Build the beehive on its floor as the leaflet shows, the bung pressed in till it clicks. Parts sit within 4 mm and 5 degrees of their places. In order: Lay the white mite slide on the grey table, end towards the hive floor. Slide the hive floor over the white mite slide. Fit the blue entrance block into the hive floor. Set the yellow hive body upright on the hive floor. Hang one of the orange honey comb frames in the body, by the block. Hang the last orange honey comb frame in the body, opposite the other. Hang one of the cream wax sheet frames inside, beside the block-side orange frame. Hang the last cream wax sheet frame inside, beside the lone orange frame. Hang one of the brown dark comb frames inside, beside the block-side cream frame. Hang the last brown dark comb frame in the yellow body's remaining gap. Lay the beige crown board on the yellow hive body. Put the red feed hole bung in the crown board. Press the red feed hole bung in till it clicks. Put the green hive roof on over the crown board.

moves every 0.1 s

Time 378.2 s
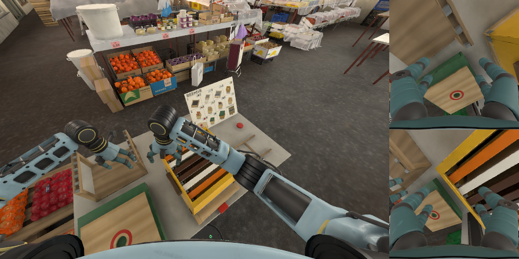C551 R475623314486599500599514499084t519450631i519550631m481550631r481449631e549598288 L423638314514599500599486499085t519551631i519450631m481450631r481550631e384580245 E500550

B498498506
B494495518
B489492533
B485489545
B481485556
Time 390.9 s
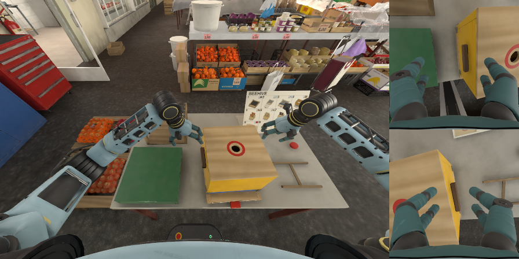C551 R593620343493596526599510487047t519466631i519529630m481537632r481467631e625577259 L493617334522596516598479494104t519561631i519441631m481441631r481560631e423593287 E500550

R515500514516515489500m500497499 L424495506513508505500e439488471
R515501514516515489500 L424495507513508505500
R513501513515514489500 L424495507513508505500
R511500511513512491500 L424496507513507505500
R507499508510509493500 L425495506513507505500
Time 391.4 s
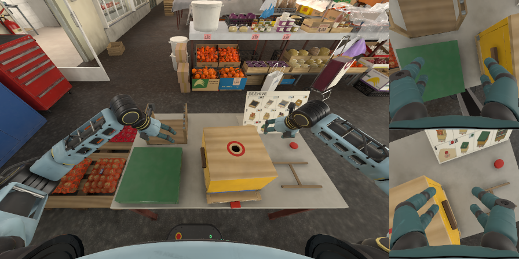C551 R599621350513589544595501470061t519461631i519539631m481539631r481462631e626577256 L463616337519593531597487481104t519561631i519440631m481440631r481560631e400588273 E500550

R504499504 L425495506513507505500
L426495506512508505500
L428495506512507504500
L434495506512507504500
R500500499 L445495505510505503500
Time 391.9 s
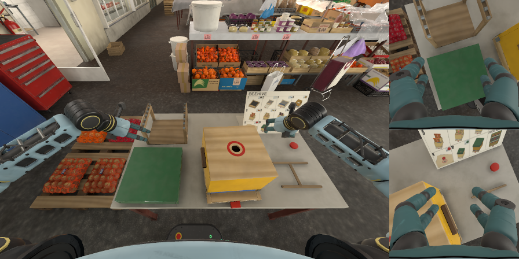C551 R600621351516587547594500467061t519461631i519539631m481539631r481462631e626578257 L435614340518588545595496470104t519561631i519440631m481440631r481560631e383575254 E500550

L459496504508504503500
L476497502
hold
hold
hold
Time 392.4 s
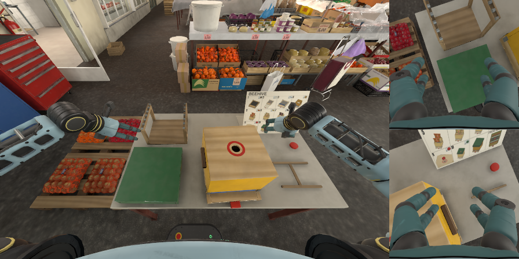C551 R600621351516587547594500467061t519461631i519539631m481539631r481462631e626578257 L427613341517586549594500467104t519561631i519440631m481440631r481560631e380567247 E500550

hold
hold
hold
L499501498
R499499499
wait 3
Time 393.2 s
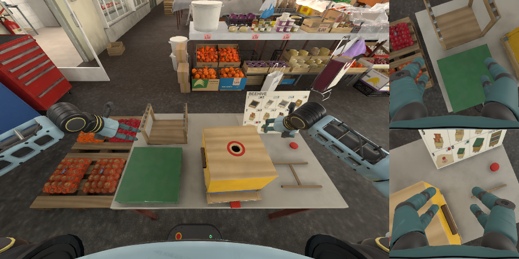C551 R600621351517587547594500467061t519461631i519539631m481539631r481462631e626578257 L427614341517586549594500467104t519561631i519440631m481440631r481560631e380566247 E500550

hold
B501496500
B501488501
B502477503
B503467504
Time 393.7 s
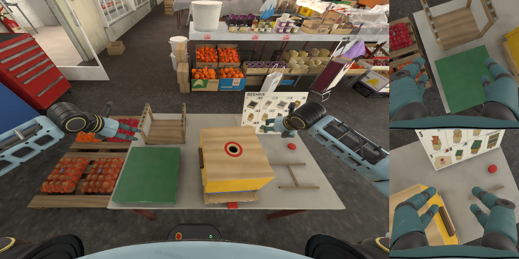C551 R601620351517587547594499467061t519461631i519539631m481539631r481462631e626578257 L428614341517586549594500467104t519561631i519440631m481440631r481560631e380567247 E500550

B505458504
B505451505
B506445506
B506440506
R500499498 B506438506
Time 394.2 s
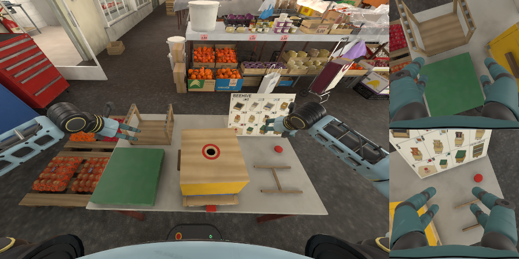C551 R600621351517587547594500467061t519461631i519539631m481539631r481462631e623578256 L427614341517586549594500467104t519561631i519440631m481440631r481560631e377567247 E500550

B506437507
B507438507
B506441506
B506446505
B505452505
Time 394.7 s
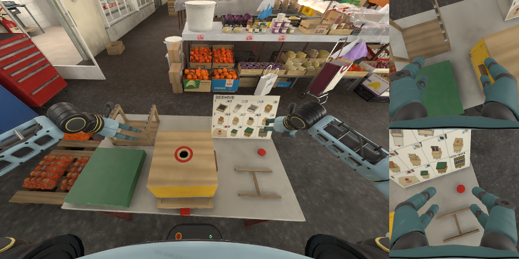C551 R599621351516587547594500467061t519461631i519539631m481539631r481462631e622578256 L427614341517586549594500467104t519561631i519440631m481440631r481560631e376567247 E500550

B504459505
B503467504
B502477502
B501487501
hold
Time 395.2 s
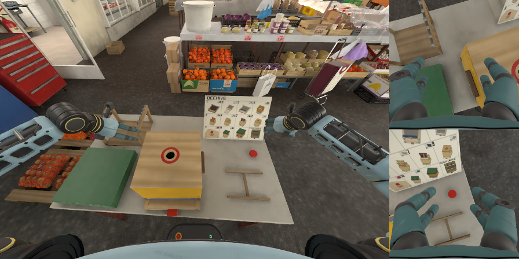C551 R599621350516587547594500467061t519461631i519539631m481539631r481462631e624578257 L426614341517586549594500467104t519561631i519440631m481440631r481560631e378566247 E500550

hold
hold
hold
hold
R502510499
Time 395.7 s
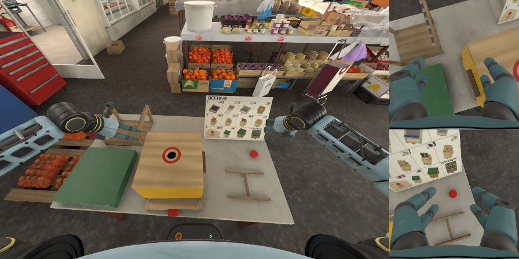C551 R600621351517587547594500467061t519461631i519539631m481539631r481462631e626578257 L427614341517586549594500467104t519561631i519440631m481440631r481560631e380566247 E500550

R500520499
R498535499
R498546499
R498557499
R499562499
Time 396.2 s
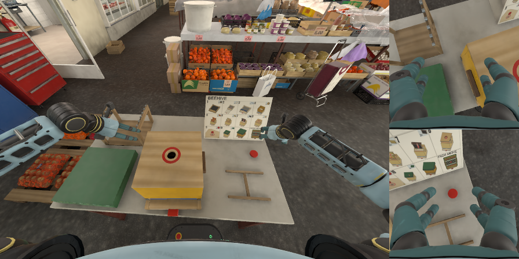C551 R599637351516587547594500467061t519461631i519539631m481539631r481462631e624583256 L427614341517586549594500467104t519561631i519440631m481440631r481560631e380566247 E500550

R498565499
R498565498
R498563499e484524502
R498560498
R498550499
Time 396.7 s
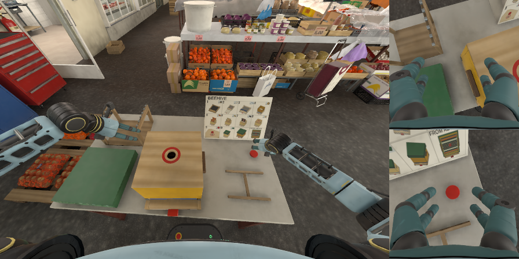C551 R599662351516587547594500467061t519461631i519539631m481539631r481462631e618593256 L427614341517586549594500467104t519561631i519440631m481440631r481560631e380566247 E500550

R498538499
R499523499
R500511498
R500504498
hold
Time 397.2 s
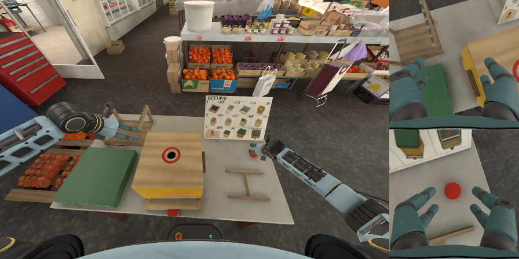C551 R599670351517587547594500467061t519461631i519539631m481539631r481462631e615597257 L427614341517586549594500467104t519561631i519440631m481440631r481560631e380566247 E500550

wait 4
R500499500
hold
hold
hold
R501507505
R503515510
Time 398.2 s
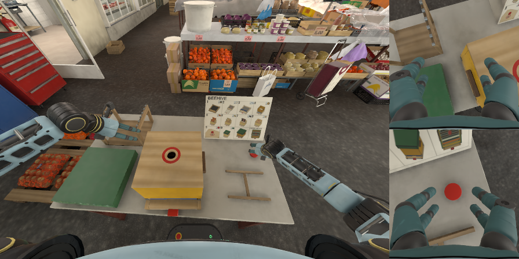C551 R599671352517587547594500467061t519461631i519539631m481539631r481462631e614598257 L427614341517586549594500467104t519561631i519440631m481440631r481560631e380566247 E500550

R504523515
R504526517
R504526517
R504524514t500505500i500495500m500495500r500505500
R504522512
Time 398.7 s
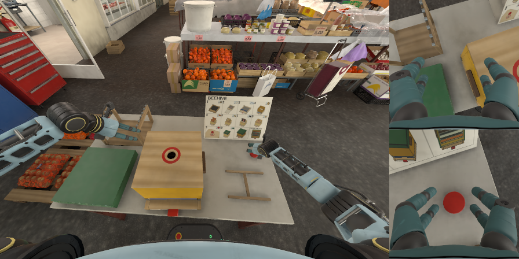C551 R600681358516587547594500467058t519463631i519537631m481538631r481463631e607602263 L427614341517586549594500467104t519561631i519440631m481440631r481560631e380566247 E500550

R504519509t500505500i500495500m500495500r500505500
R502513506t500505500i500495500m500495500r500505500
Rt500501500i500499500m500499500r500501500
R501502500t500511498i500484497m500484497r500517497
Rt500502500i500498500m500497500r500502500
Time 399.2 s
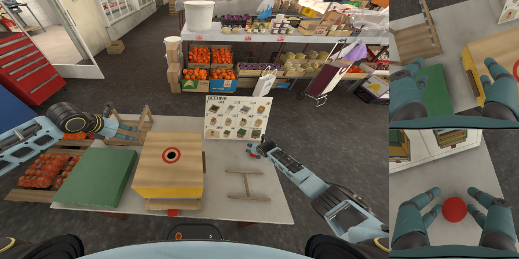C551 R601686361517587547594500467039t519472630i519527630m481531630r481470631e602604267 L427614341517586549594500467104t519561631i519440631m481440631r481560631e380566247 E500550

Rt500512497i500482496m500482496r500518495
Rt500497501i500505501m500499501r500500501
Ri500505501r500500501
Rm500499501r500500501
Rr500501500
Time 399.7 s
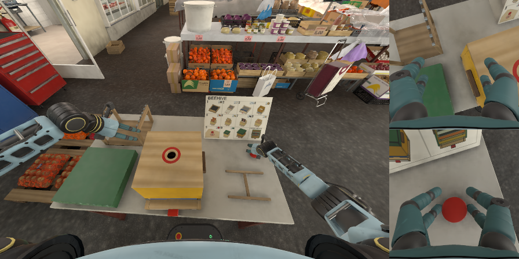C551 R601686361517587547594500467043t519470631i519529631m481532632r481468632e602604267 L427614341517586549594500467104t519561631i519440631m481440631r481560631e380566247 E500550

Rt500499500m500497500
R500498499r500502499
R498490495
R496480490500499500500m500496499e516492489
R491466485500498500500e524487484
R485455483500497500500r500503499e528483482
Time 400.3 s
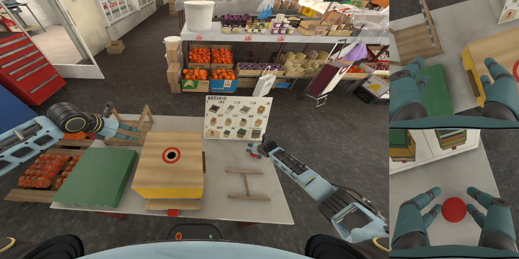C551 R600681358516587547595500468044t519470631i519530631m481531631r481468631e607602264 L427614341517586549594500467104t519561631i519440631m481440631r481560631e380566247 E500550

R478446483500495500500
R473440486500493500500r500504499
R469438488500491500500
R467436489500491500500
R467436489500490501500m500496499r500504500e514480501
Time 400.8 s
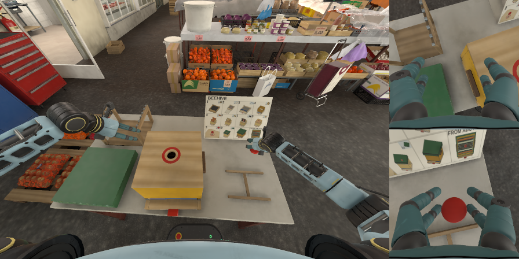C551 R590658353512586549597500476044t519470631i519530631m481531631r481469631e616595259 L427614341517586549594500467104t519561631i519440631m481440631r481560631e380567247 E500550

R467436489499490501500e512481504
R466437489499490501500r500505500e509483507
R464439488499490500500
R461442486500489500500
R457447485500488500500
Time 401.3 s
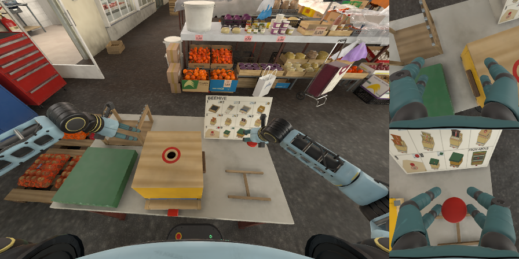C551 R576633349505587550599500490044t519470631i519530631m481531631r481469631e620588261 L427614341517586549594500467104t519561631i519440631m481440631r481560631e380566247 E500550

R452454482500486500500
R448461480500485500500r500505499
R445469478500485500500m500495500
R443476477500484501500e483508520
R441484475500484501500r500505499e480510521
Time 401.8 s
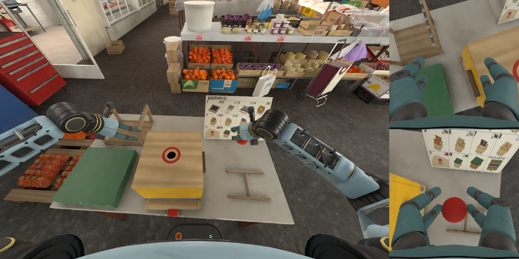C551 R555619341496586550600500509044t519470631i519530631m481531631r481469631e615590267 L427614341517586549594500467104t519561631i519440631m481440631r481560631e380566247 E500550

R441491474499484500500e477511522
R441497474499484500500m500494499r500505499
R441500474500484500500
R441502474500484501500
R442503474500484501500
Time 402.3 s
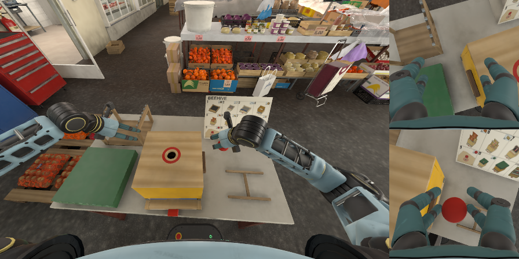C551 R531617331485587548595499530044t519470631i519530631m481531631r481469631e605595275 L427614341517586549594500467104t519561631i519440631m481440631r481560631e380566247 E500550

R442503474500483501500m500494499
R442503473500483501500r500506500e465511517
R442503473500484501500m500493499e463509517
R442503474500484501500e462507517
R443503474500484500500
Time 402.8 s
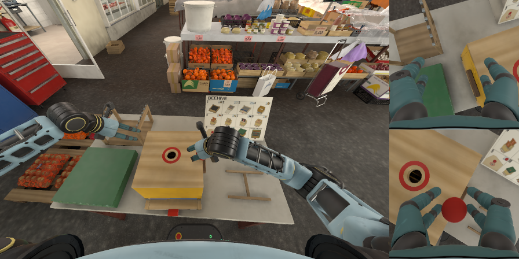C551 R508619320475587543586500551044t519470631i519530631m481531631r481469632e591600282 L427614341517586549594500467104t519561631i519440631m481440631r481560631e380566247 E500550

R445502475500485500500
R453502478500487500500r500507499
R463501482500489501500
R478500488
R489500493r500507498
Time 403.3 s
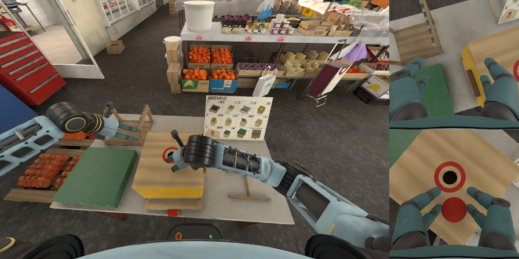C551 R490620312468587538576499565044t519470631i519530631m481531631r481469632e578602285 L427614341517586549594500467104t519561631i519440631m481440631r481560631e380566247 E500550

hold
hold
Rm500493498
hold
Rr500507499
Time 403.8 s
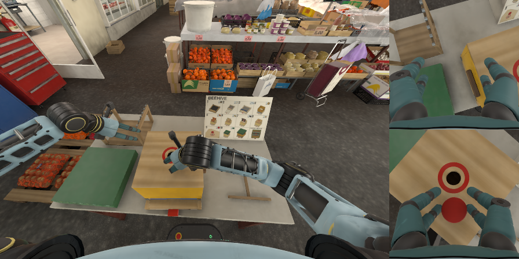C551 R488620312467587538576500565044t519470631i519530631m481531631r481469631e577602285 L427614341517586549594500467104t519561631i519440631m481440631r481560631e380566247 E500550

hold
R502500499
R503500499
Rm500492499r500508499
hold
hold
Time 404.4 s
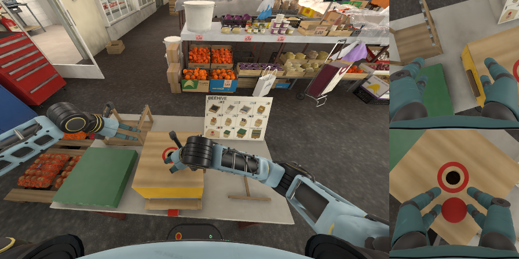C551 R489620312467587538576500565044t519470631i519530631m481531631r481469631e577602285 L427614341517586549594500467104t519561631i519440631m481440631r481560631e380566247 E500550

R495501505
R489502512
R481504521
R477505526m500492500e479492510
R475506528
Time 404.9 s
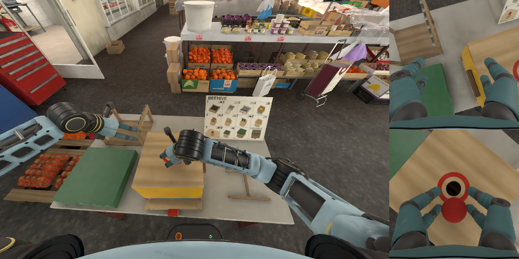C551 R483621319468587538576500565044t519470631i519530631m481531631r481469631e572601287 L427614341517586549594500467104t519561631i519440631m481440631r481560631e380567247 E500550

R476507528
R481510522
R487513514
R494514507m500492498
R498514502
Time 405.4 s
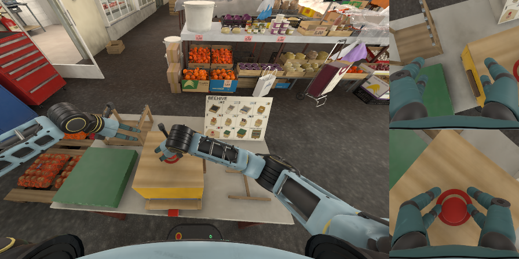C551 R476626326467587538576500565044t519470631i519530631m481531632r481469631e566600289 L427614341517586549594500467104t519561631i519440631m481440631r481560631e380567247 E500550

R500510500r500509499
Rm500492498
R501502499500500500500
hold
hold
Rt500492500i500508500m500500499r500500499
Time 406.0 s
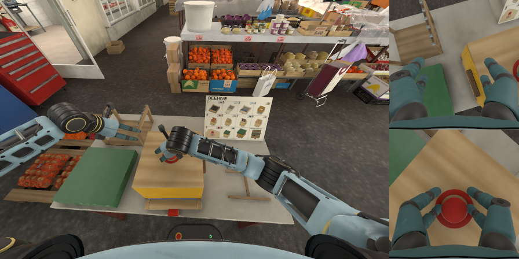C551 R476628326467587538576500565044t519470631i519530631m481531631r481470631e566601288 L427614341517586549594500467104t519561631i519440631m481440631r481560631e380567247 E500550

Rm500501500r500498500
Rm500503500r500497500
Rm500503500r500496500
Rm500504500r500495500
Rm500505500r500494500
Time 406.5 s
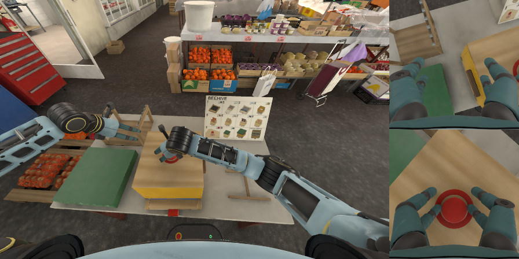C551 R476628326467587538576500565059t519462631i519537631m481533630r481467630e566601288 L427614341517586549594500467104t519561631i519440631m481440631r481560631e380567247 E500550

Rm500506500r500494500
Rm500506501r500494501
R502498499m500506501r500494501
R502493499r500494501
R502488499
R502484498m500501500r500499500
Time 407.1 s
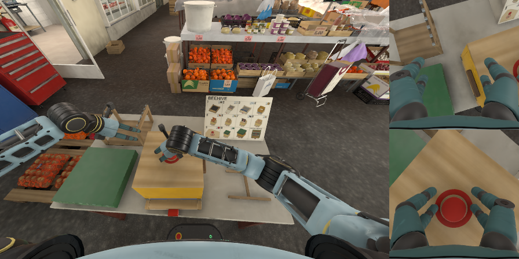C551 R476627326467587538576500565059t519462631i519538631m481540631r481460631e566600288 L427614341517586549594500467104t519561631i519440631m481440631r481560631e380567247 E500550

R502485498m500498500r500502500
hold
hold
hold
Rt500512500i500488500m500489500r500511500
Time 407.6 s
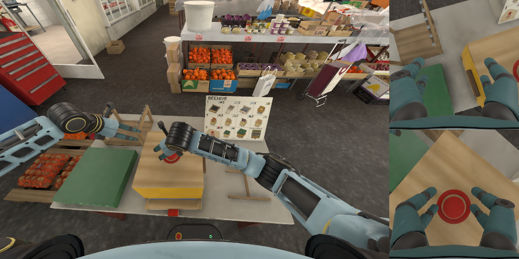C551 R476623326467587538576500565059t519462631i519538631m481538631r481461631e565599289 L427614341517586549594500467104t519561631i519440631m481440631r481560631e380567247 E500550

Rm500488500r500512500
Rt500512500i500488500m500488500r500512500
Rt500512500i500488500m500487500r500513500
Rt500504499i500494499m500493498r500507498
Rt500517494i500475491m500474490r500526490
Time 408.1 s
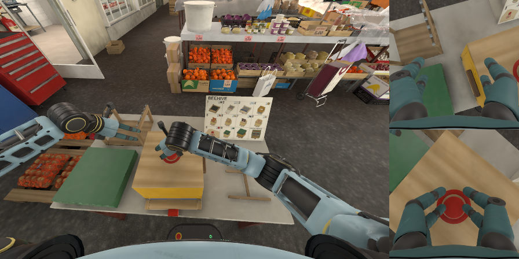C551 R476623326467587538576500565026t519479631i519522631m481522631r481477631e565599289 L427614341517586549594500467104t519561631i519440631m481440631r481560631e380567247 E500550

Rt500505499i500493498m500492498r500508498
Rt500517494i500475489m500475489r500525489
Rt500495503i500506504m500507504r500493504
Ri500509505m500510505r500491505
Rm500512505r500489505
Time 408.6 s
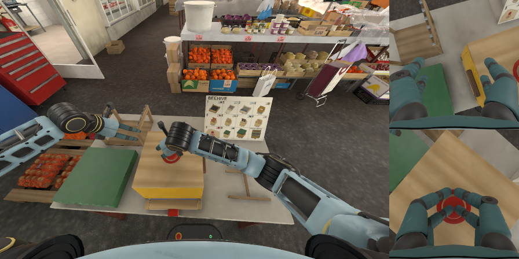C551 R476623326467587538576500565008t519486630i519510629m481511629r481488629e565599289 L427614341517586549594500467104t519561631i519440631m481440631r481560631e380567247 E500550

hold
hold
Ri500502500
Rr500499500
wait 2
R501503499
R501507498
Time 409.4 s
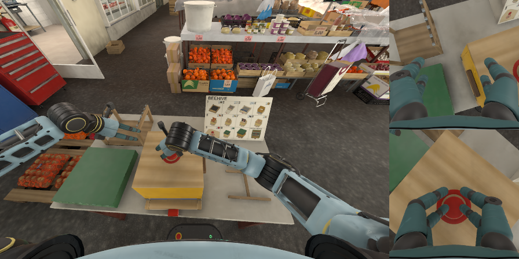C551 R476624326467587538576500565019t519482631i519518631m481518631r481482631e565600289 L427614341517586549594500467104t519561631i519440631m481440631r481560631e380567247 E500550

R501510498
R501510499
R501512499e503501499
R501515499
hold
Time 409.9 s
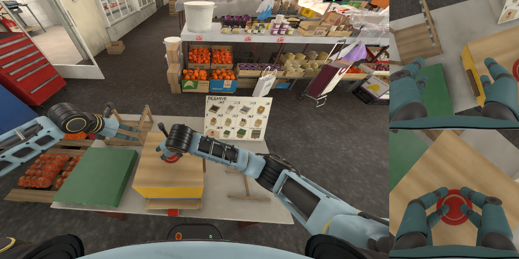C551 R476625326467586538576500565020t519482631i519518631m481519630r481483630e566600290 L427614341517586549594500467104t519561631i519440631m481440631r481560631e380567248 E500550

R502514499m500499501r500499501
Rr500498502
hold
Rm500498502
hold
R502513499r500498503
R502505499r500498503 L500501497497498500500
R502495499t500493500i500506500m500505502r500491502 L500504492493497499500
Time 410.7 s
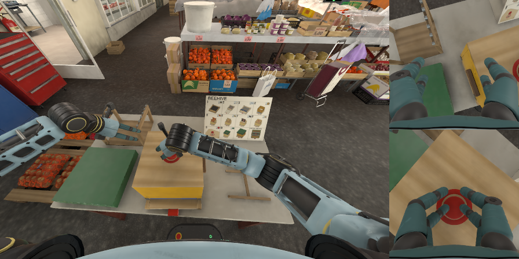C551 R476625326467586538576500565020t519482631i519518631m481518631r481483631e566600290 L427614341517586548595500468104t519561631i519440631m481440631r481560631e380567248 E500550

R502483499498501500500t500481500i500518500m500520501r500476501 L500507486488494498500
R502472499497503501500t500471500i500529500m500537499r500459498 L500509481484493497500
R503470497494508501500t500465500i500537500m500542498r500458497 L499511477481491497500
R503478495490512500500m500528498r500474498 L499512475480490497500
R503488495487515500500m500513498r500490499 L499513474479490497500
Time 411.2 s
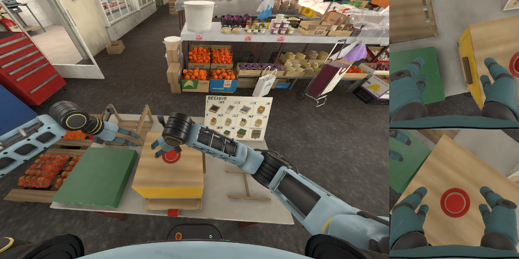C551 R477616325470589533581505558097t519443631i519556632m481559631r481439631e563598291 L426619332516594529597489480104t519561631i519440631m481440631r481560631e381569249 E500550

R504494496485517500500m500503499 L499514475478490496500
R505498496485517500500t500498500e486498501 L499514476478490496500
R505498496485518500500e487498501 L499513477480491497500
R505499495485518500500 L499511480483492498500
R505498495485518500500 L500508484487494498500
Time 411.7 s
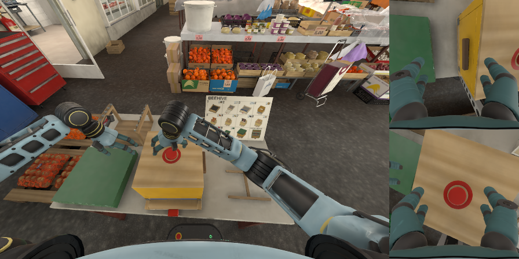C551 R479615323477595520592515535104t519440631i519560632m481560631r481439631e557597291 L426624323519598505598481497104t519561631i519440631m481440631r481560631e382572251 E500550

R505499495484517500500 L500505489491496499500
R505499496484517500500
R505499496485517500500
R504498496486516500500
R504499496489514500500
